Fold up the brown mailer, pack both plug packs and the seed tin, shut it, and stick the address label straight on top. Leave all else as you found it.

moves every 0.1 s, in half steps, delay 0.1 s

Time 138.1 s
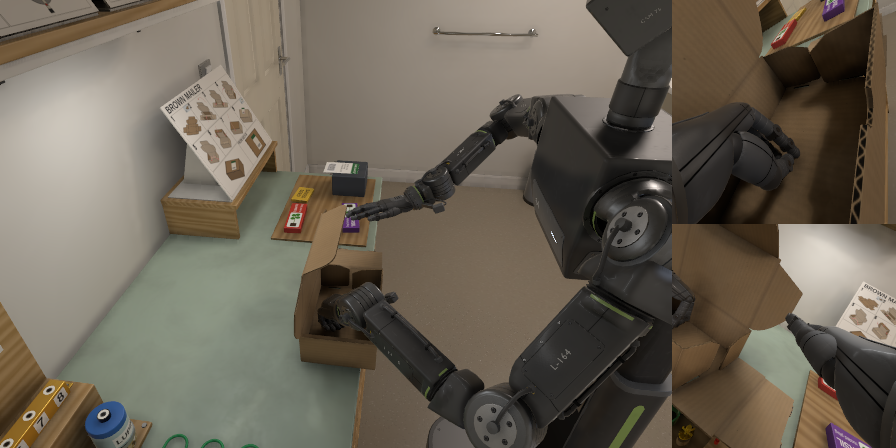C535 R525666477460587472410457496025t547587563i523619583m504629585r485622582l466603571e617609533 L501688419506599514561508421000t512463599i520459605m503463603r490460601l477456592e559648337

Rt519474517i497488511m500489510r501495505l501499501 Li499501500
Rt512448531i496481515m499482514r502488511l503498503
Rt484428538i496475516m499472515r503480515l506492509
Rt451427526m499477510r503474515l509486513
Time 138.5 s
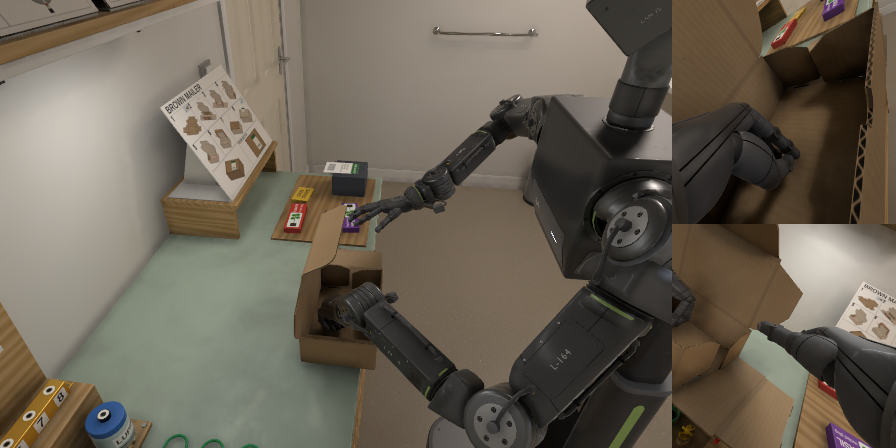C535 R525666477460587472410457496043t564553585i519602598m503615597r486614590l468602573e617609533 L501688419506599514561508421000t512463599i520459605m503463602r490460601l477456592e559648337

Rt453449511m500483506l507490509
Rt470475500m500489502
Rt490490497r501496501l501497502
Rt496496499
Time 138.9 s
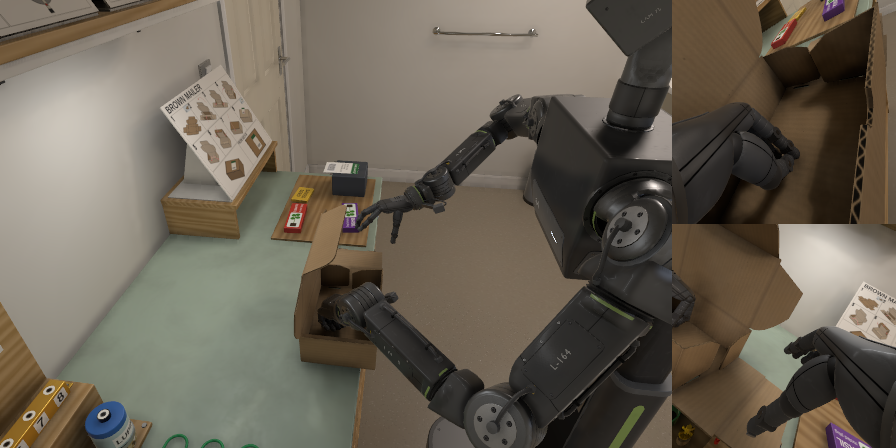C535 R525666477460587472410457496081t515493604i517589604m503592605r489591602l475590584e617609533 L501688419506599514561508421000t512463599i520459605m503463602r490460601l477456592e559648337

Rl501498502e511518492
Re529536482
Re540552473
Re544558467
